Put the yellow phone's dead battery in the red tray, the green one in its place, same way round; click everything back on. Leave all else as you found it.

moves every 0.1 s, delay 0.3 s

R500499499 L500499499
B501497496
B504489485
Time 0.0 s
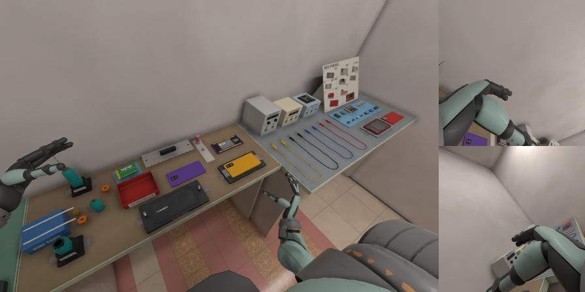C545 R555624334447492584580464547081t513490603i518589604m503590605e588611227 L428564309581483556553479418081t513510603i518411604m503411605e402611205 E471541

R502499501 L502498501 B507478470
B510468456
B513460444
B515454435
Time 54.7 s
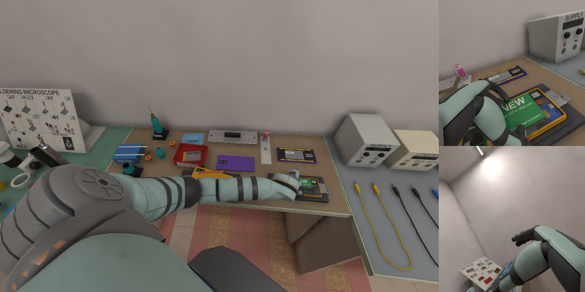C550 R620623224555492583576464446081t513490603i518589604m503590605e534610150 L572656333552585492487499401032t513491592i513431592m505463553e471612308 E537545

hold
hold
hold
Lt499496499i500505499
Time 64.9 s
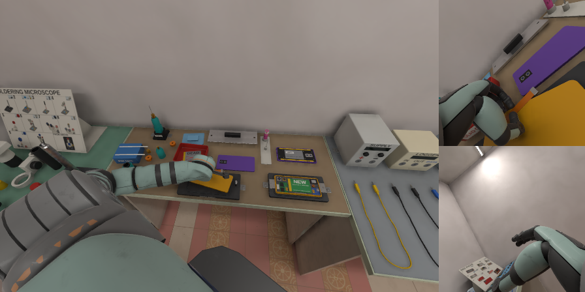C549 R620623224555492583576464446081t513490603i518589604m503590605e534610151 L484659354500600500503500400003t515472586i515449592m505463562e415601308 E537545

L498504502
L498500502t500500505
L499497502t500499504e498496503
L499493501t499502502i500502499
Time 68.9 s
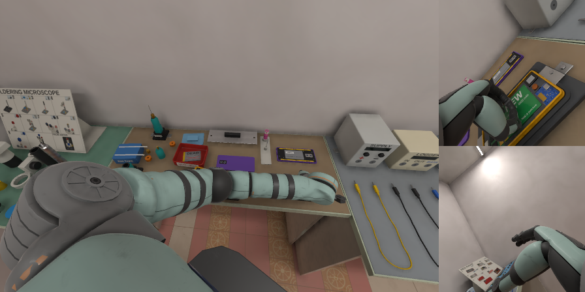C550 R619623224555492583576464446081t513490603i518589604m503590605e534610150 L571657332499600500487500401000t514466590i516456591m506463557e493603307 E537545

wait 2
L496491500t501500500i500501500m500500501
L492482501t500504500i499495500m500500502
L487474502500499500500t500510502i499490501m500499503e487502507
L481469504t500510501i499489500m500499503e483504508
L472469506500498500500m500500502e476509506
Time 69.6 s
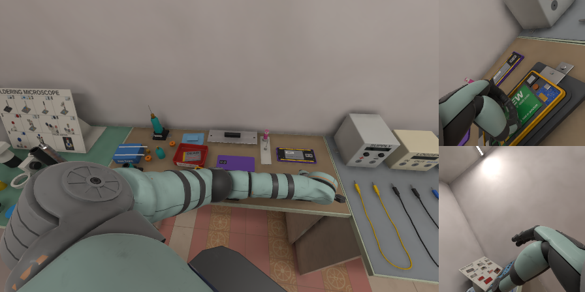C550 R619623224555492583576464446081t513490603i518589604m503590605e534610150 L570655332500600500487500401000t515466590i516456591m506463558e491603308 E537545

L462474508m500501503e469512504
L455483510500498500500i500499500e463513503
L451492511500498501500e459512502
L449497511500497501500e457509502
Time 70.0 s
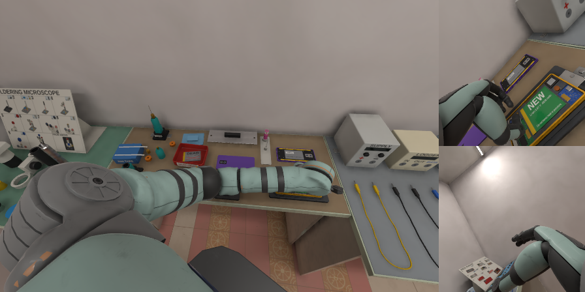C550 R619623224555492583576464446081t513490603i518589604m503590605e534610150 L560642334500600500489500401009t515476591i515445591m506463561e481607311 E537545

L449498511
L450499512500498501500
L450500511500497501500
L449500511e452495502
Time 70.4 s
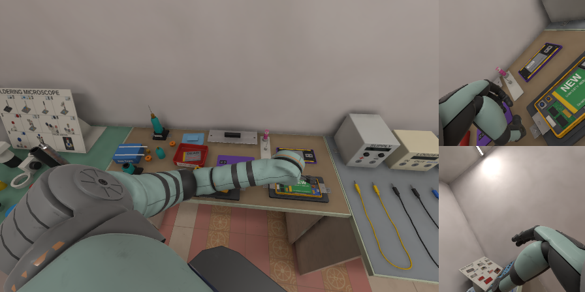C550 R620623224555492583576464446081t513490603i518589604m503590605e534610150 L540639339501600500492500400010t515476591i515444591m506464563e462611312 E537545

L450499511500498500500e451490503
L450499511500497500500e452487500
L450500511e452484498
L451504511500498501500e453481497
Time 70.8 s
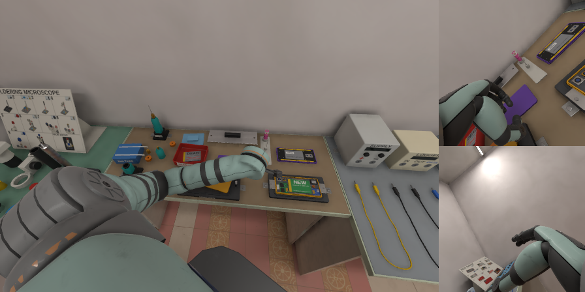C550 R620623224555492583576464446081t513490603i518589604m503590605e535610150 L518639344500600500495500400010t515476591i515444591m506464563e440609313 E537545

L454509510500497501500e457479495
L463516508
L472522506500499500500
L481522504500499500500
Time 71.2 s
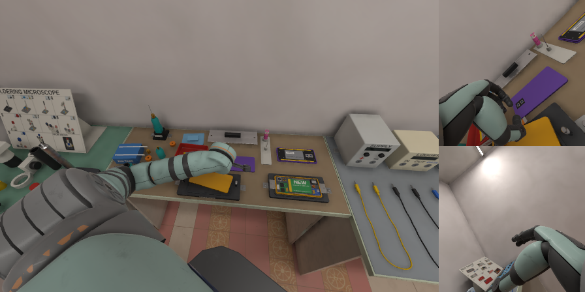C550 R620623224555492583576464446081t513490603i518589604m503590605e535610150 L496641349500600500499500400010t515476591i515444591m506464563e420601311 E537545

L489517502500499500500
L495509501
hold
hold
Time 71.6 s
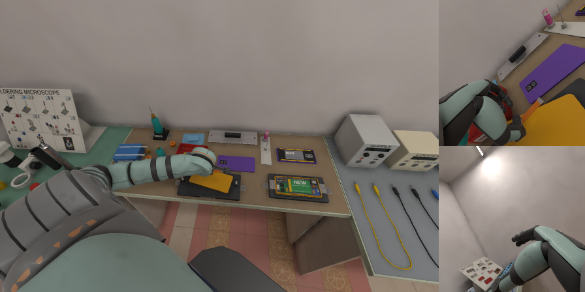C550 R620623224555492583576464446081t513490603i518589604m503590605e535610150 L485650352500600500500500400010t515476591i515444591m506464563e413598309 E537545

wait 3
L501498500
hold
L501499499
hold
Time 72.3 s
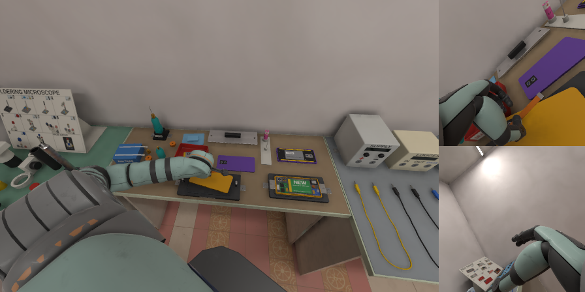C550 R620623224555492583576464446081t513490603i518589604m503590605e535610150 L485652352500600500501500400010t515476591i515444591m506464563e413598308 E537545

hold
L497505500
L495511501500501500500
L495511501500502500500
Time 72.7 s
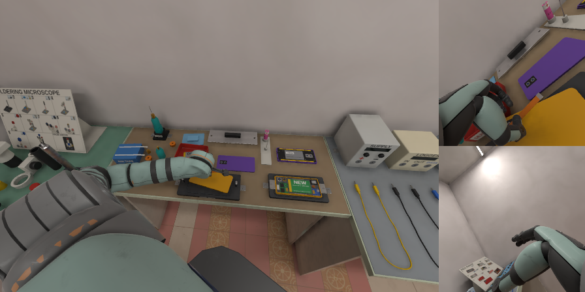C550 R620623224555492583576464446081t513490603i518589604m503590605e535610150 L485652352500600500501500400010t515476591i515444591m506464563e413598308 E537545

L496509500
L498507500
L500505500
hold
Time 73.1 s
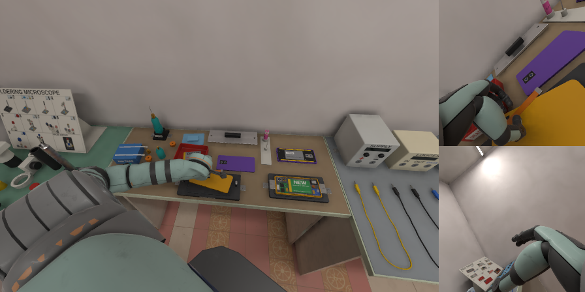C550 R620623224555492583576464446081t513490603i518589604m503590605e535610150 L483657352500600500499500400010t515476591i515444591m506464563e412598308 E537545

hold
hold
Lt500495500i500505500
hold
Li500505500
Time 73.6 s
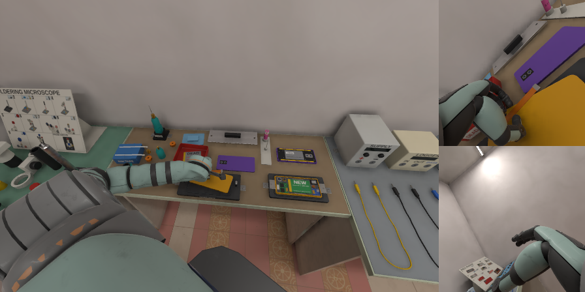C550 R620623224555492583576464446081t513490603i518589604m503590605e535610150 L483658352500600500499500400010t515476590i515444591m506464563e412598308 E537545

Li501505500
Li500505500
Lt500499500i500505500
Lt500502500i500501500
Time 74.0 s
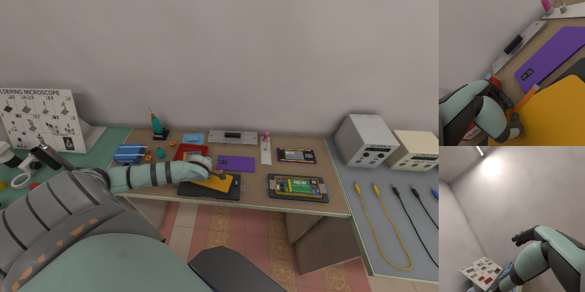C550 R620623224555492583576464446081t513490603i518589604m503590605e535610150 L483658352500600500499500400002t515472590i515450591m506464563e412598307 E537545

Lt500499499i500502498m500500498
Li501503498m500500497
Lt501496499i501504499
Lm500500497
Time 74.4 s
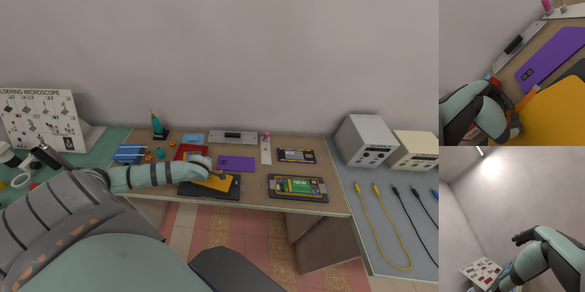C550 R620623224555492583576464446081t513490603i518589604m503590605e535610150 L483658352500600500499500400002t515472590i515452591m506464562e412598307 E537545

Lt500496499m500500497
Li500504498
Lm500500497
hold
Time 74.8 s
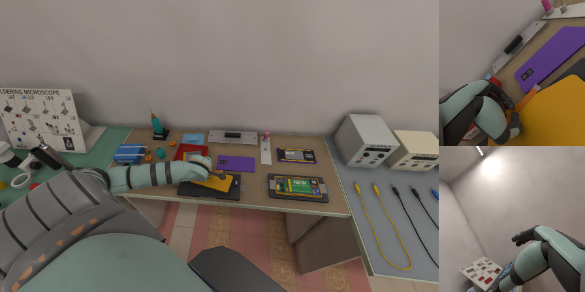C550 R620623224555492583576464446081t513490603i518589604m503590605e535610150 L483658352500600500499500400001t515471590i516452592m506464558e412598307 E537545

hold
L500498499
L500497499
L500494500
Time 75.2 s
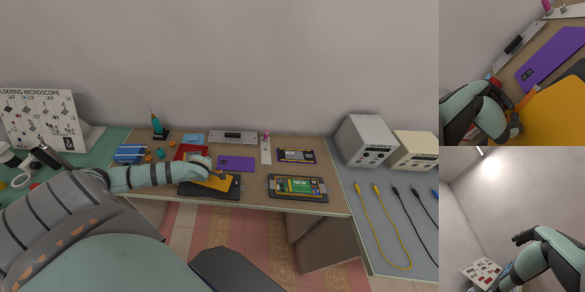C550 R620623224555492583576464446081t513490603i518589604m503590605e535610150 L483658352500600500499500400001t514471590i515452592m506464556e412598307 E537545

L500491500e499496504
L500489500e498495505
L500486500
L500488499
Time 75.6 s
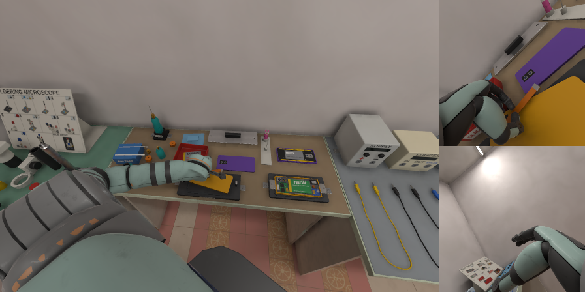C550 R620623224555492583576464446081t513490603i518589604m503590605e535610150 L483656352500600500499500400001t514472590i515452592m506464556e412597308 E537545

hold
hold
hold
L504491499
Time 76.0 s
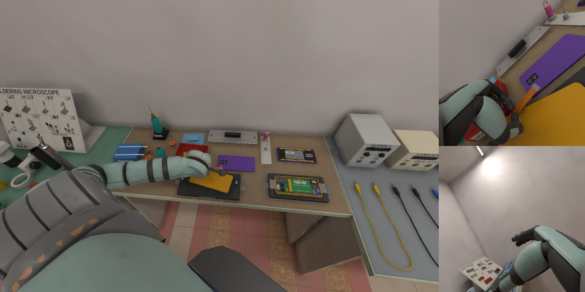C550 R620623224555492583576464446081t513490603i518589604m503590605e535610150 L483652352500600500499500400001t514472590i515452592m506464556e411596309 E537545

L509483498500501501500
L516476496500502501500
L524472494500502500500
L535476491500503500500e527513509
L544484489500503500500e538518509
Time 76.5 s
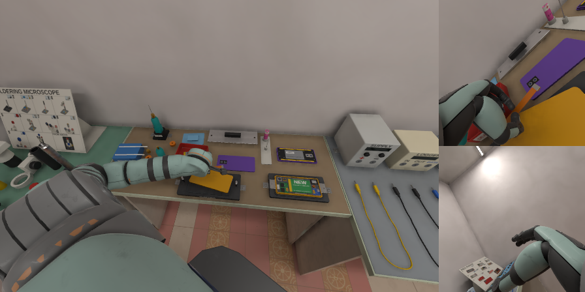C550 R620623224555492583576464446081t513490603i518589604m503590605e535610150 L485648352500600500498500400001t514472590i515452592m506464556e413597310 E537545

L548492487500503500500e545521506
L550496487500503500500e547520504
L550498487500503500500e547516502
L549499487500503500500e547512500
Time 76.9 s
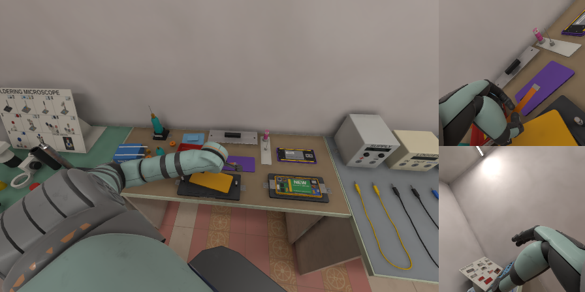C550 R620623224556492583576464446081t513490603i518589604m503590605e535610150 L502640348500600500494500400001t514472590i515452592m506464556e429604313 E537545

L549499487500503499500e546508500
L549498486500504499500e546505499
L549498486500504499500e545501499
L549499487501503499500e545497499
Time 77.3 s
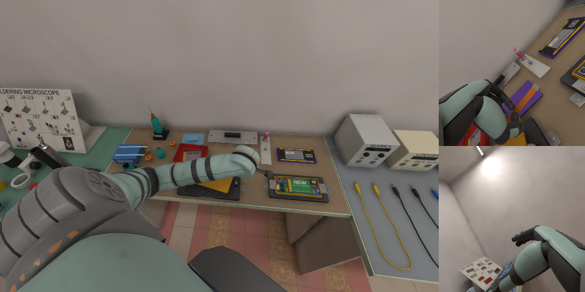C550 R620623224556492583576464446081t513490603i518589604m503590605e535610150 L523640342499600500490500401001t514472590i515452592m506464556e450610314 E537545

L549500487501503500500e545494498
L548502487500503500500e543491497
L545511488500503499500e538490497
L540520489500503499500e533489497
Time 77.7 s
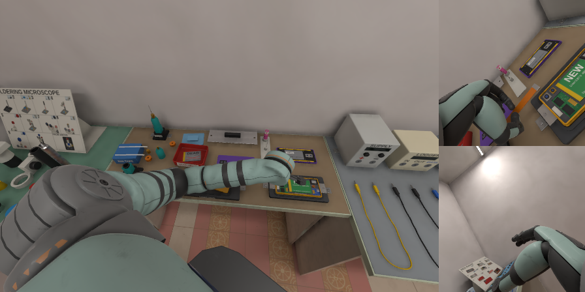C550 R620623224556492583576464446081t513490603i518589604m503590605e534610150 L545640336499600500485500401001t515472590i515452592m506464556e471609313 E537545

L531527492500503499500
L521530495
L512526497499501498500
L506519498499501498500
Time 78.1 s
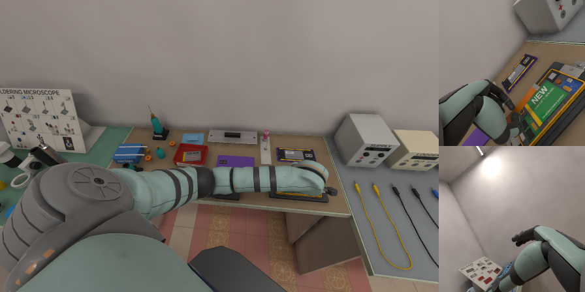C550 R620623224556492583576464446081t513490603i518589604m503590605e534610150 L564646331499600501480500402001t515472590i515452592m506464556e486604311 E537545

L501510499500501499500
L499503500
hold
hold
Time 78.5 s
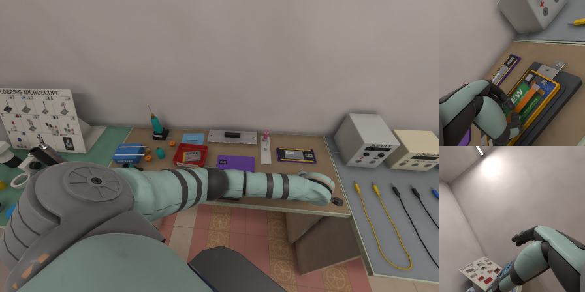C550 R619623224555492583576464446081t513490603i518589604m503590605e534610150 L570657330499600500479500402001t515472590i515452592m506464556e490604309 E537545

hold
hold
L498498500
L497498500
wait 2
